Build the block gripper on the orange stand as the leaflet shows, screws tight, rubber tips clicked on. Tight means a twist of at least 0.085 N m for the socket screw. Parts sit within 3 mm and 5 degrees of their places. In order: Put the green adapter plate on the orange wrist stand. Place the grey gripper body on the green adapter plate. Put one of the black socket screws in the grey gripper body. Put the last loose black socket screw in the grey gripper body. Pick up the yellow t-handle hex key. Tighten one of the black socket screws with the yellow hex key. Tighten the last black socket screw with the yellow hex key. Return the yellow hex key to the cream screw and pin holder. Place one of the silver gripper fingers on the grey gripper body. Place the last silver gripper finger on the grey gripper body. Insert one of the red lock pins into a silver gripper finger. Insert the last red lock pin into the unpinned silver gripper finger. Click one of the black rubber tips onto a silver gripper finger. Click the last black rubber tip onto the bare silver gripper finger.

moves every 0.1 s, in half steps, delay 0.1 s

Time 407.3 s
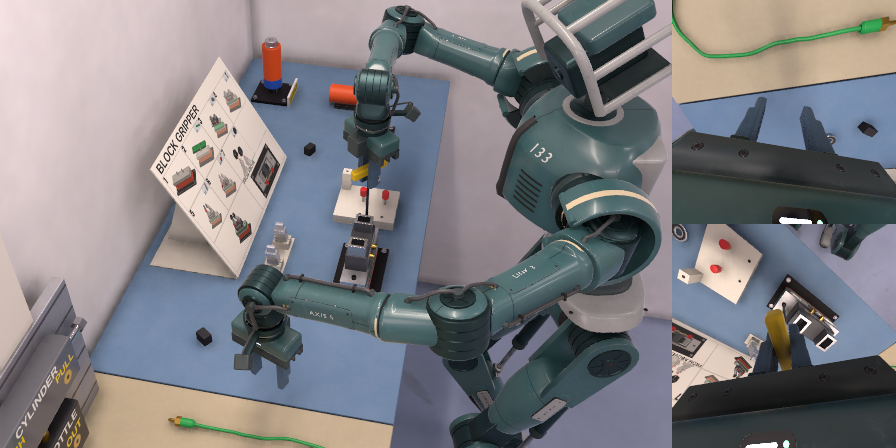C542 R521735546500600500569500427015e538692619 L479768451501600500416501554046e548699427

hold
hold
R500502500500550500500
R500502500500600500500e503486501
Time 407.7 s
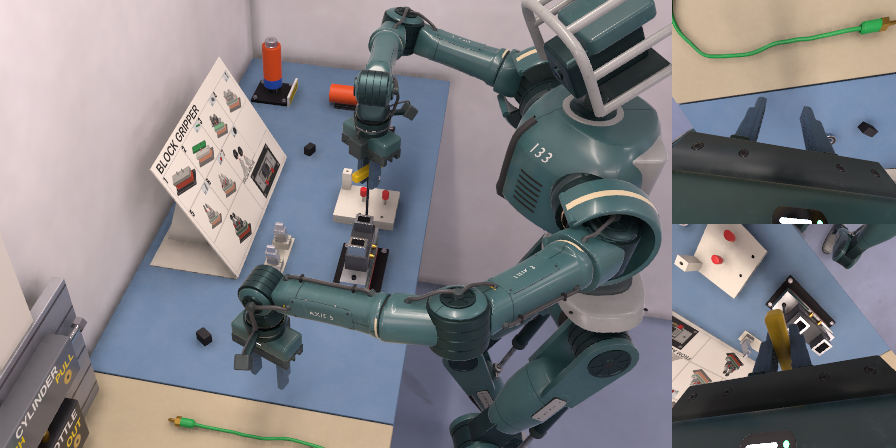C542 R521736546499600500567500426015e538692619 L479768451501600500416501554046e548699427

R500502500500620500500
R500502500500620500500
R500502500500618500500e504484502
R500502500500618500500
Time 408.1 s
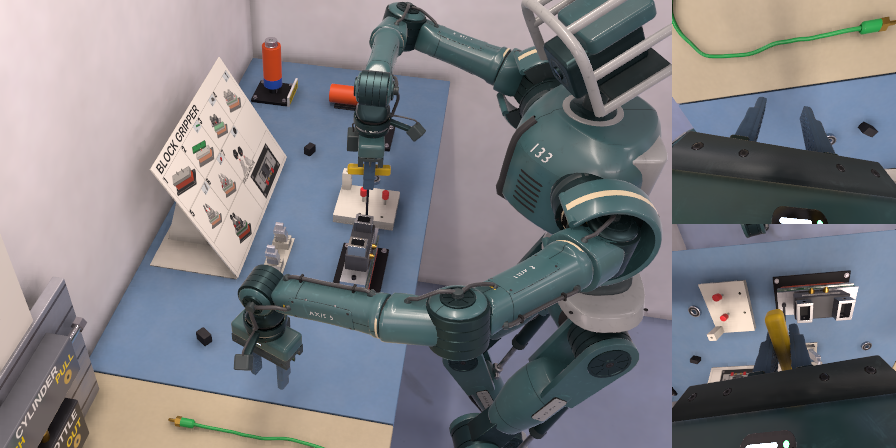C542 R521736546499600500474500403015e539688619 L479768451501600500416501554046e548699427

R500502500500618500500
R500502500500620500500
R500502500500620500500e504482499
R500502500500618500500
